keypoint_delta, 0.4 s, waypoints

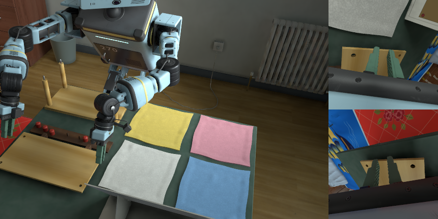R -556 904 872, -14 89 -44, 32 46 83, 18. L -177 902 763, -10 89 -44, -16 -45 -88, 18. Base. Camera 981, 4 65 76, 100 -7 0

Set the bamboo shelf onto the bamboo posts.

R495508488504498496498499497 L502508487490497498496499496 B500500500
